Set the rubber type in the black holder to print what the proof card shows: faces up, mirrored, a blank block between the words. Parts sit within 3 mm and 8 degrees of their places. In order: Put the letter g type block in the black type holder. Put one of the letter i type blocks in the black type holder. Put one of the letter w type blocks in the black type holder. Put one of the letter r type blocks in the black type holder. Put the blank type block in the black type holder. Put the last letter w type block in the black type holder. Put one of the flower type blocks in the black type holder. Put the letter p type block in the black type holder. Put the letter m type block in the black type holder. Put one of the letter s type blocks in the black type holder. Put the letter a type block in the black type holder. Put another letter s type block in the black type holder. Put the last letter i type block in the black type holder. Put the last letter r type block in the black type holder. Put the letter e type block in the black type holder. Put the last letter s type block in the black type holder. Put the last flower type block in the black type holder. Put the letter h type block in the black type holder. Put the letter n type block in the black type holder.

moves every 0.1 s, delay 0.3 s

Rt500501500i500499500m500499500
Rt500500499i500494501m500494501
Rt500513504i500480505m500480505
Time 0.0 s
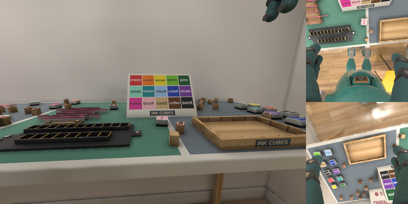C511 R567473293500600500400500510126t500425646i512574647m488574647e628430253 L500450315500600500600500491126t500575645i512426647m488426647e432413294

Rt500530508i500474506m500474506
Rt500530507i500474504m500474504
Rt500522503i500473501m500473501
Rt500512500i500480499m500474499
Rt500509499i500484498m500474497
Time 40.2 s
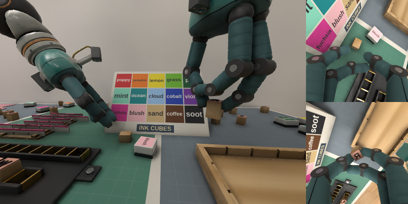C511 R526505289500600500541500409000t500486645i512515646m488489627e600445291 L480517304562579498532473409007t500521646i512480647m488513626e377454275

L508511499
L509512500
L509512500
L508510500e507503510
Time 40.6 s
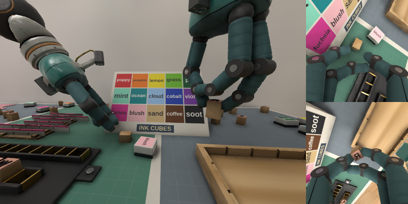C511 R526505289500600500541500409000t500486645i512515646m488489627e600445291 L481520303561579499533473410007t500521646i512480647m488513626e378455277

L506507500
hold
L500502500
hold
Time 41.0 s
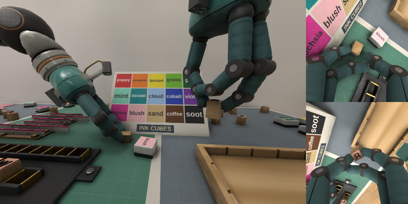C511 R526505289500600500541500409000t500486645i512515646m488489627e600445291 L485525303561579498533472410007t500521646i512480647m488513626e381458282

L500500500
Lt500493500i500507500
hold
hold
hold
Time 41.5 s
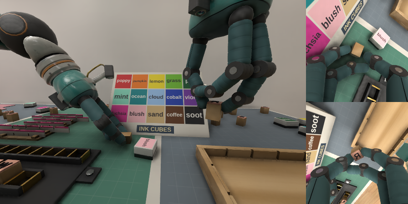C511 R526505289500600500541500409000t500486645i512515646m488489627e600446291 L486526303561579498533472410007t500521646i512480647m488513626e382458283

Lt500497499i500504499
Lt500495498i500505498
Lt500493498i500506498
Lt500491497i500507497
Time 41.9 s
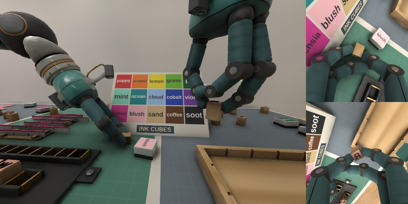C511 R526505289500600500541500409000t500486645i512515646m488489627e600446291 L486526303561579498533472410001t500517646i512485647m488512627e382458283

Lt500489496
Lt500488496i500508497
hold
hold
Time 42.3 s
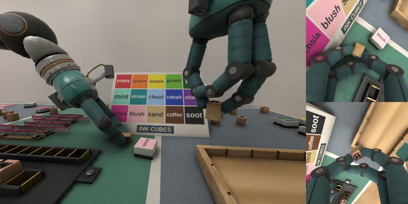C511 R526505289500600500541500409000t500486645i512515646m488489627e600446291 L486526303561579498533472410000t500515646i512486647m488512627e382458283

L500485500
L500471500500498501500
L499473500500489507500
L497484500498479513500
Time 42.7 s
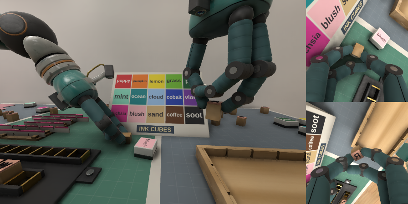C511 R526505289500600500541500409000t500486645i512515646m488489627e600446291 L486526303561579498533472410000t500514646i512485647m488511627e382458283

L497488502496471517500
L496488503494466520500e529482527
L496487502491462521500e538480532
L495485502486458521500e543480531
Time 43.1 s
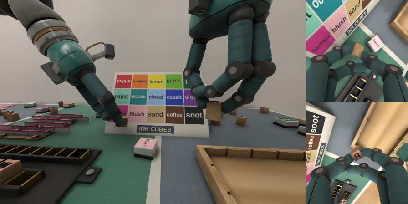C511 R526505289500600500541500409000t500486645i512515646m488489627e600446291 L485516304549586509555477420000t500514646i512485647m488511627e383453283

L494486502482456520500e541482526
L493489502479455517500e533486518
L492491503476455514500
L491492504474455510500
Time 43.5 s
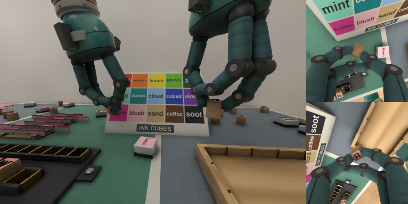C511 R526505289500600500541500409000t500486645i512515646m488489627e600445291 L482509305514598512594491467000t500514646i512485647m488511627e397444295

L490495504473456504500
L489498503473455500500
L488499503473456496500e473512486
L488500503474456491500e465512478
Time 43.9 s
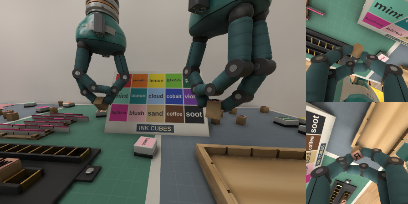C511 R526505289500600500541500409000t500486645i512515646m488489627e600445291 L478506306498597478594510533000t500514646i512485647m488511627e407441300

L488506502477457487500
L489517501481461486500
L491525500486468487500
L493525501491476489500
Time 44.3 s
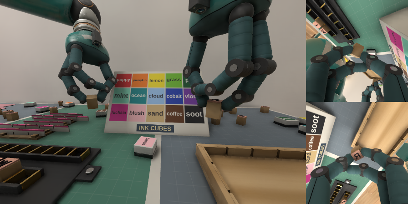C511 R526505289500600500541500409000t500486645i512515646m488489627e600446291 L474505306531581450557526578000t500514646i512485647m488511627e396447295

L496518500495485493500
L498509500498493497500
hold
hold
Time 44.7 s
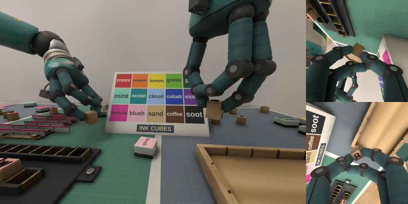C511 R526505289500600500541500409000t500486645i512515646m488489627e600445291 L471515306565563457525535590000t500514646i512485647m488511627e382454283

L501507500500501499500
L501514500499502498500
L500516501
L500513501
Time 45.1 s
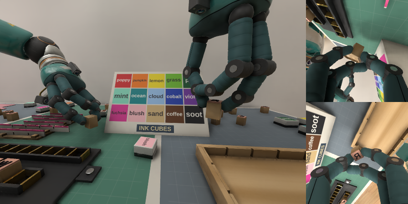C511 R526505289500600500541500409000t500486645i512515646m488489627e600445291 L471516306567562459523535591000t500514646i512485647m488511627e381455281

L500510500
L500506500
L500503500
hold
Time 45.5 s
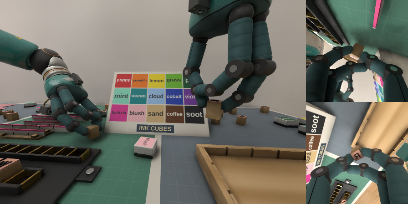C511 R526505289500600500541500409000t500486645i512515646m488489627e600445291 L471522306568560457525536590000t500514646i512485647m488511627e382458283

hold
hold
Lt500513500i500494500
Lt500517499i500491500
Lt500515497i500489500
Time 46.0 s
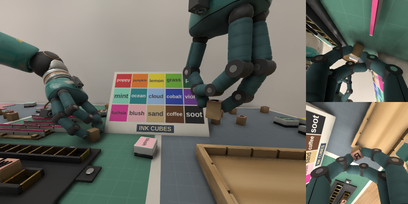C511 R526505289500600500541500409000t500486645i512515646m488489627e600445291 L471524307568560458525536590000t500514646i512485647m488511627e382459283

Lt500505499i500496500
Lt500496501i500501500
Lt500493502i500504500
Lt500494501
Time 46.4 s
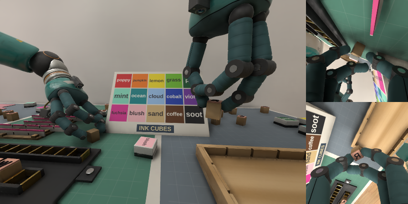C511 R526505289500600500541500409000t500486645i512515646m488489627e600445291 L471523306568560457525536590012t500525645i512480647m488513627e382459283

Lt500496500
hold
hold
L493494504
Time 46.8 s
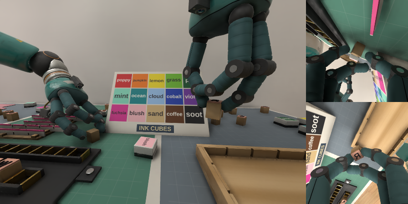C511 R526505289500600500541500409000t500486645i512515646m488489627e600445291 L471523306568560457525536590010t500523646i512480647m488513626e382459283

L487488508
L483484511
L483484511
L488489507
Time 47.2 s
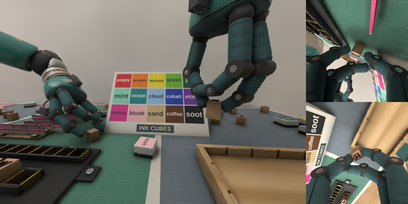C511 R526505289500600500541500409000t500486645i512515646m488489627e600445291 L469522308568560457525536590007t500521646i512480647m488513626e382459283

hold
hold
hold
hold
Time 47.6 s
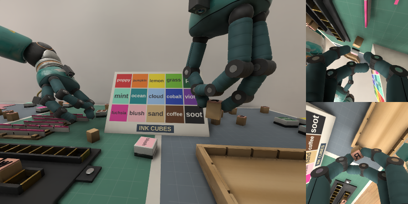C511 R526505289500600500541500409000t500486645i512515646m488489627e600445291 L463516311568560458525536590007t500521646i512480647m488513626e380456280

R489498500500497500500 L496493504503508504500
R476497500500494500500 L491487508506516508500e513492515
R464496500500490500500 L486486512510525511500e519487520
R456496501500488500500 L482488514514531513500e522488522
R451498500500487500500 L480489515517535512500
R448500500500486500500 L478490515519537511500
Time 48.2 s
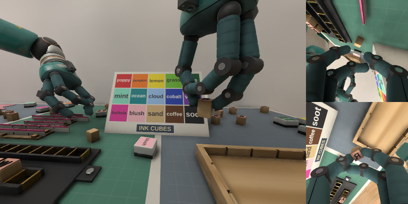C511 R521504289500600500545500411000t500486645i512515646m488489627e595445294 L461514313559566453533534588007t500521646i512480647m488513626e382455283

R448503500500486501500e449503508 L478492515521538509500
R448506500500486501500e450503504 L478493514522538506500
R448508500500486501500e449506501 L477495513523537502500
R449511500500486501500e451508498 L476498513522536499500
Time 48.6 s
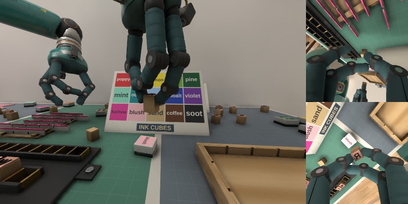C511 R500503290501600500561499421000t500486645i512515646m488489627e573445300 L452509319521585451568523569007t500521646i512480647m488513626e391450291

R454513500501488501500 L478499513520534497500
R462514500501490501500 L481500511517530495500
R473513500500493501500 L485500508513523495500
R483512500500495500500 L489501505509516496500
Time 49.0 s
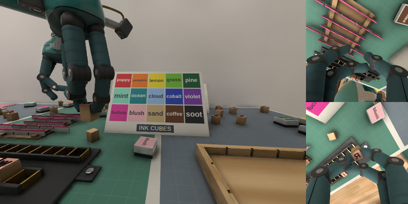C511 R478506290500600499577499436000t500486645i512515646m488489627e551448301 L441507326497597478596510528007t500521646i512480647m488513626e389446287

R492507501 L495501503504508498500
L499500501501503499500
hold
R500500500500500501500
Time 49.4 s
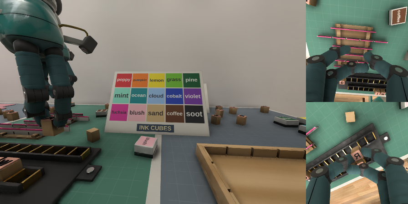C511 R465512290500600499584499445000t500486645i512515646m488489627e538452299 L434507330499600499600501493007t500521646i512480647m488513626e381447278

hold
R500501500
R500503500
R500506500
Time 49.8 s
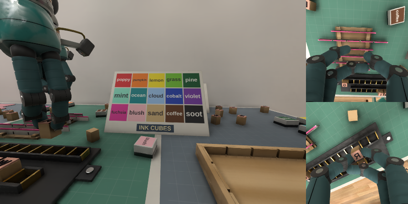C511 R464513291500600500584500446000t500486645i512515646m488489627e538452299 L434507331500600500599500490007t500521646i512480647m488513626e381447278

R499509500501499500500
R499512500
R500511499500500500500
R500510500
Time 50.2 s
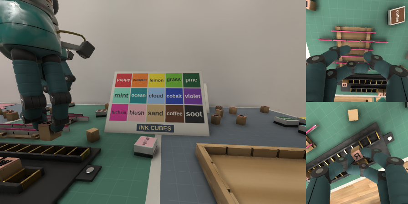C511 R464514291500600500584500446000t500486645i512515646m488489627e538453299 L434507331500600500600500490007t500521646i512480647m488513626e381447278

R500509500
R500509500
R500506500
hold
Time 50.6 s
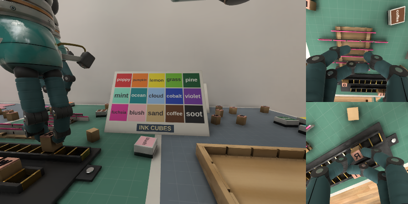C511 R464519291500600500584500446000t500486645i512515646m488489627e538456299 L434507331500600500600500490007t500521646i512480647m488513626e381447278

hold
Rt500492500i500506500
Rt500486499i500511499
Rt500482498i500514499
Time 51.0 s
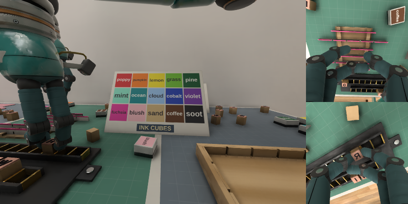C511 R464521290500600500584500446000t500486645i512515646m488489627e537457299 L434507331500600500600500490007t500521646i512480647m488513626e381447278

Rt500495500i500506500
Rt500503501i500498501
Rt500508501i500494501
hold
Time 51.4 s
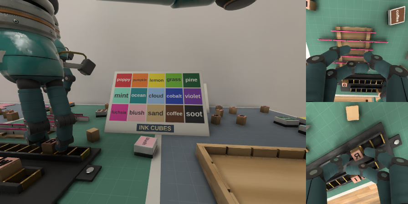C511 R464521290500600500584500446014t500474645i512523646m488487626e537457299 L434507331500600500600500490007t500521646i512480647m488513626e381447278

hold
hold
Ri500499500
hold
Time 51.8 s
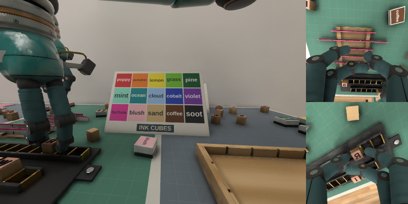C511 R464521291500600500584500446009t500478645i512521647m488487626e537457299 L434507331500600500600500490007t500521646i512480647m488513626e381447278

hold
R500485500e502489499 L502500498
R502470501e502480498 L506499496
R513470506500504500500e514480502 L509498493
R527477512500508500500 L511498492
R540476519500512500500 L513499492
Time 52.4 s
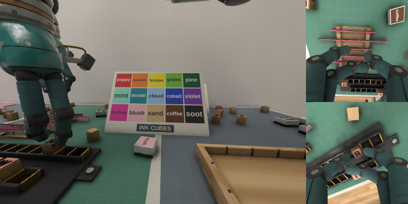C511 R464517291499600500584501446007t500479645i512520647m488487626e538456299 L435507330500600500600500490007t500521646i512480647m488513626e381447278

R549473523500515500500 L514499491
R553477525499516500500 L514499490
R556482526499517499500e554490498 L513499490
R555482526500517499500e551489494 L513500491
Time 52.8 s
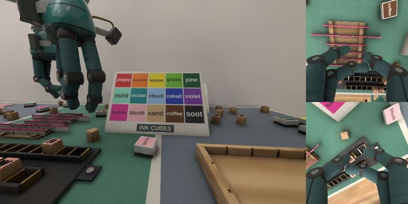C511 R477505297499600501576501435007t500479645i512520647m488487626e549448301 L440507327500600500600500490007t500521646i512480647m488513626e381446279

R554478525500517499500e550489490 L513500491
R554476525500516500500e547490487 L513501490
R553476525500516499500e543491485 L513502490
R554475525500517499500e539491483 L514501491
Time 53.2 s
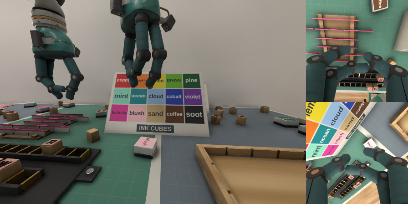C511 R501497307499600501557501418007t500479645i512520647m488487626e572445300 L445507322500600500600500490007t500521646i512480647m488513626e383446280

R553478525500517499500e535493482 L513501491500499500500e506496506
R555484526500517499500e535498482 L513502490
R556493526500517500500e532502483 L513502491
R556507526500517500500e530507484 L513503491
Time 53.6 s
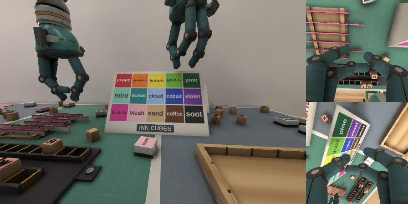C511 R525486318500600500535501406007t500479645i512520647m488487626e591440294 L451507318500600500600500490007t500521646i512480647m488513626e385445283

R555518526500517499500e527510485 L513503491
R554524525500516499500e524514487 L513503491
R554524525500516500500e521513488 L513503491
R553524525500516500500e517510489 L513504491
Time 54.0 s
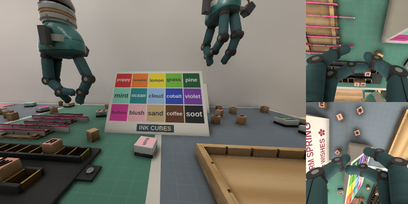C511 R549485329499600500510500400007t500479645i512520647m488487626e606441286 L457508314500600500600500491007t500521646i512480647m488513626e387444285

R554524526500517499500 L513505490
R554523526500517499500 L513505490
R554521525501517500500 L512505491
R555521525501517500500 L512505491
